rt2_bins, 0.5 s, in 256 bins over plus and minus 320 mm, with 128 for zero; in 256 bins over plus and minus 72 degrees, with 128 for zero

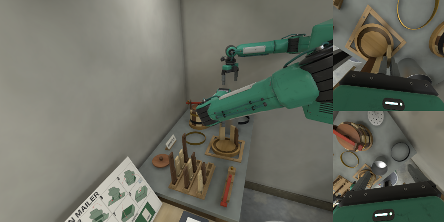R 662 -348 341, 0 -1 -100, -22 -97 1, 110. L 559 -97 140, 0 0 -100, 77 -63 0, 10. Base. Camera 26 809 770, 69 -58 -44, -68 -72 -11

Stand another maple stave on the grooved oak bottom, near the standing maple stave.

0 128 128 128 128 128 128 0 128 128 123 128 128 128 255 128 128 128
